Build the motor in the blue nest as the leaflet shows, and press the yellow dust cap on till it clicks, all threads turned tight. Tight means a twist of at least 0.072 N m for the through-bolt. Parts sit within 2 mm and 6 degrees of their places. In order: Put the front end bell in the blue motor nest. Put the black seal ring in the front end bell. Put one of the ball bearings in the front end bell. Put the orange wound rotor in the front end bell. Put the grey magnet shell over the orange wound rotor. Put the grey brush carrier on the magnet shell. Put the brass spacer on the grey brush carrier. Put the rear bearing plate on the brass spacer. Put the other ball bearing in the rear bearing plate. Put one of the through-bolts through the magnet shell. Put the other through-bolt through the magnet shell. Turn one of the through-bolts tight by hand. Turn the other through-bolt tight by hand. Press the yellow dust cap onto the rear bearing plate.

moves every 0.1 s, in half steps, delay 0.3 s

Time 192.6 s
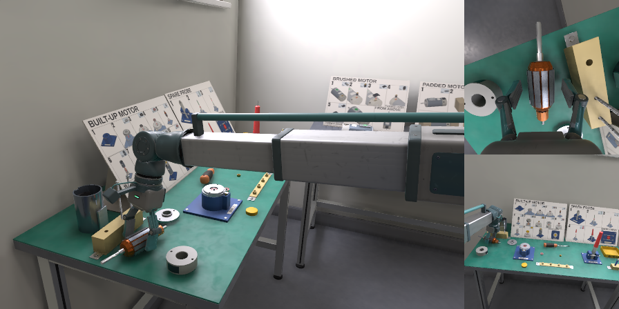C520 R448615419484597480420499561073e479556419

hold
hold
hold
hold
hold
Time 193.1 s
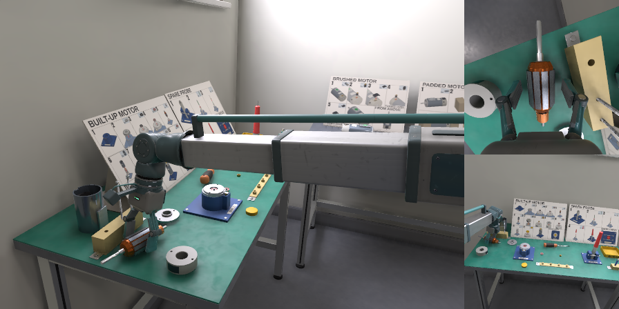C520 R448616419484597480420499561067e479557419

hold
hold
R500480500
R501456502
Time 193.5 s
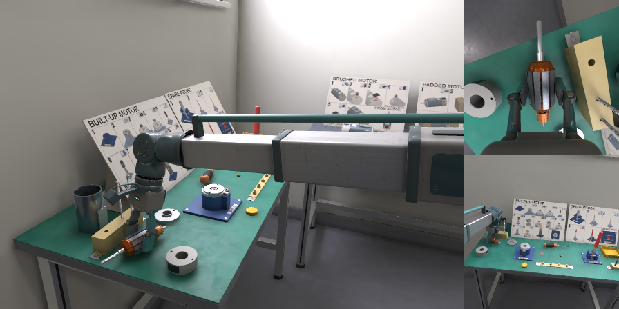C520 R448616419484597480420499560047e479557419

R506424509
R514406515
R521408524509494504500
R523426527521488509500
R524444531532482512500
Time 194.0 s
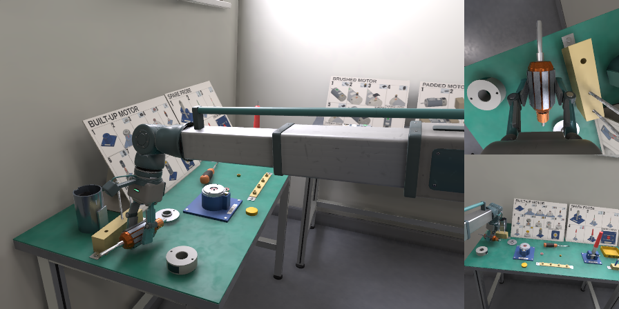C520 R448609420484597480420499561047e479553419

R527456532536480513500
R528464536538478513500
R531468540540478512500
R534472543542478512500
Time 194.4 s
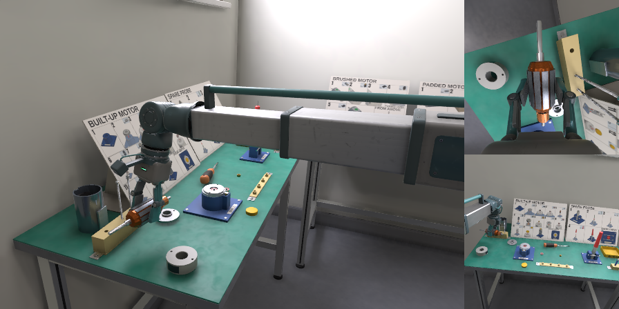C520 R452597424480598490417489554047e484541419

R536474544542478510500
R536476544541478508500
R538476544543478505500
R538476544542480504500
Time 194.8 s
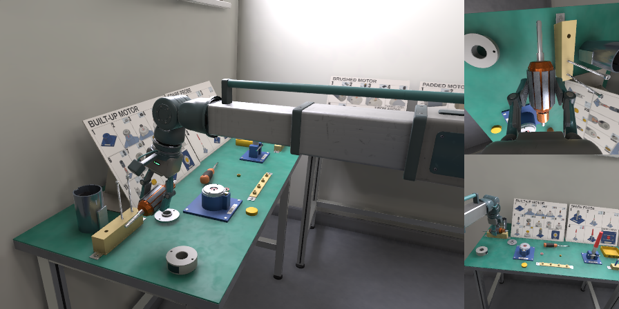C520 R458593432473595512412470537047e495537413

R538476544544480503500
R537476546544480503500
R536476544544482501500
R536476544543482499500
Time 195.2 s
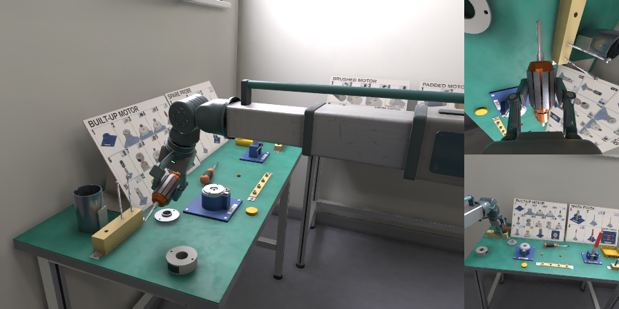C520 R463590439468590529410462520047e502537410

R538474544545484497500
R538474544545484497500
R538474544547484496500
R538476544546486494500
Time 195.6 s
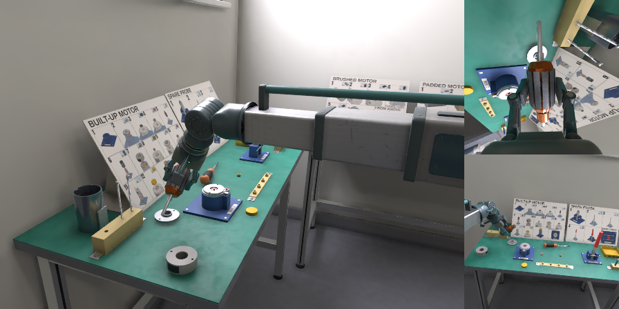C520 R469586447464580548409460498047e512540407

R538476544546486492500
R538476544545488490500
R538474542545490490500
R538476542547492490500
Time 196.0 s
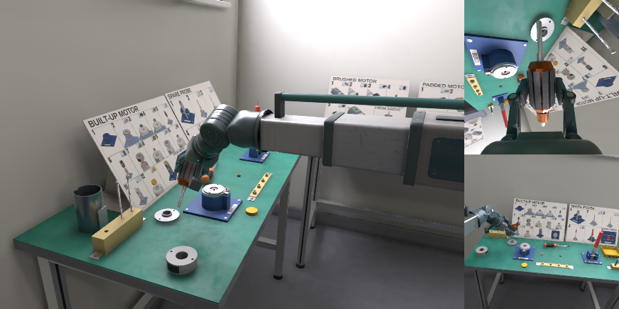C520 R475583454461568562408464482047e518542406

R535476540546492488500
R533478539546492488500
R532480535544494487500
R529486532546496486500
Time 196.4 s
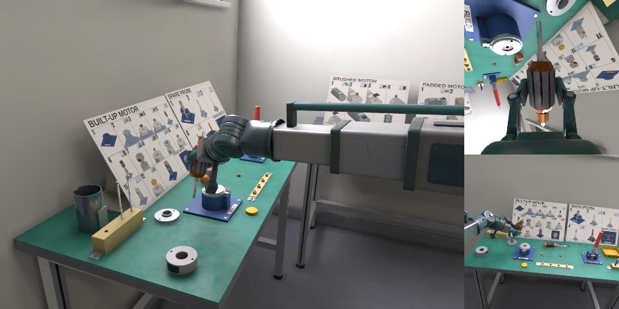C520 R481580461460552576408476469047e524547405

R526488528544498487500
R525498526532498490500
R523506525
R519506518508500498500
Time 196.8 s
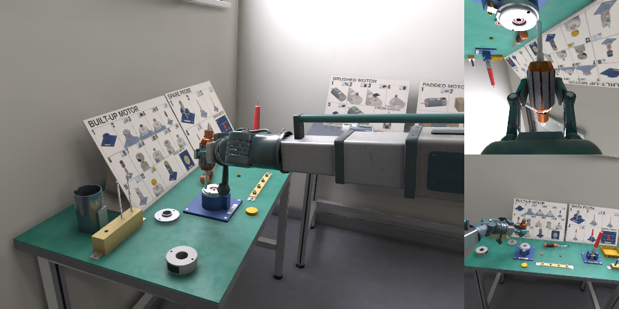C520 R486577468461534586408492461047e529553405

hold
hold
hold
hold
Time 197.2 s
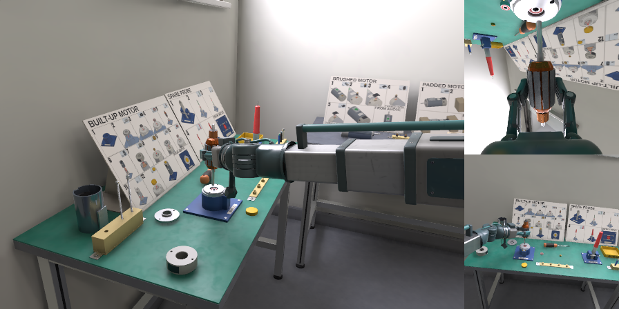C520 R489578472461526589408500460047e532559407

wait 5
R500506500
R499516498499500498500
R499520498
R499518498
R502514499
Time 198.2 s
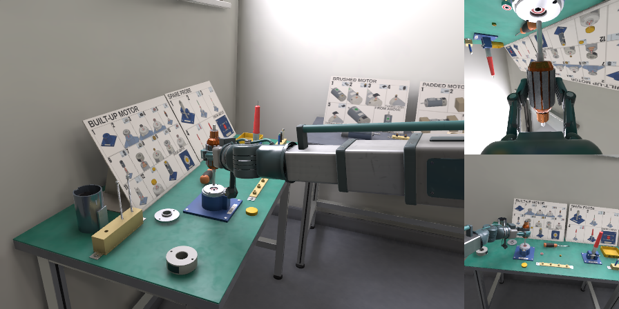C520 R489578472462526589408500460047e532559407

R502512499
R502508499
hold
hold
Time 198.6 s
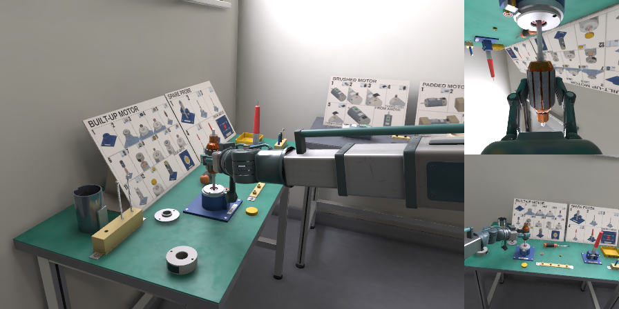C520 R489582472462526589408500460047e531561407

hold
R501508498
R501522498
R501532498
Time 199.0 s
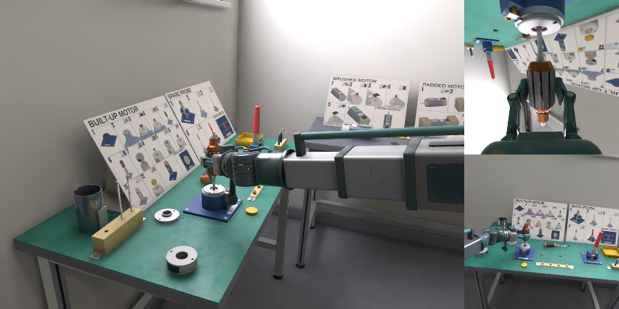C520 R489583472462527589408500460047e531563407

R500536500
R500532500
R500528500
R502518499
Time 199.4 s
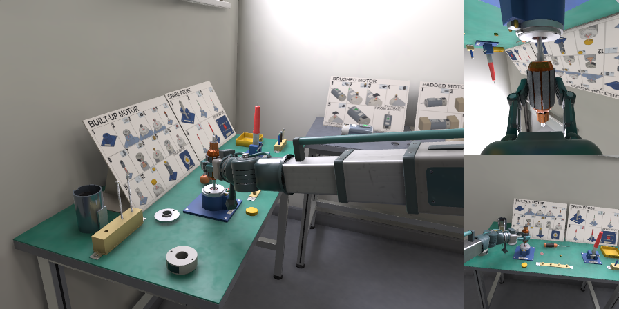C520 R489587472462526589408500460047e531565407

R501514498
hold
hold
hold
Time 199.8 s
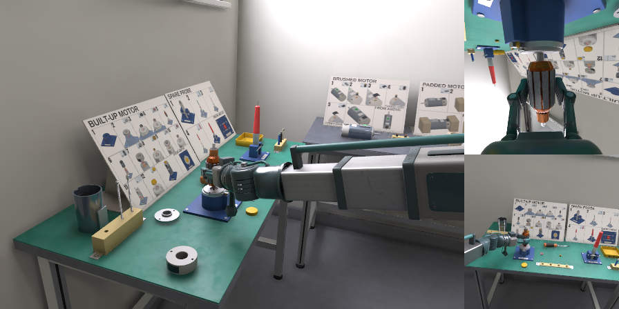C520 R489592472462526589408500460047e531570408

R500502500500500500519
hold
hold
hold
hold
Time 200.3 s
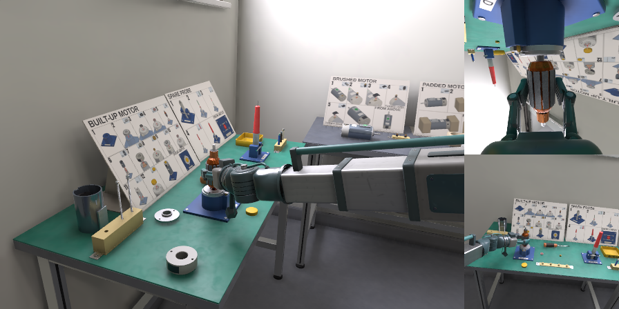C520 R489593472462526589408500460047e531571408

hold
R501498498
R506490484
R514480467
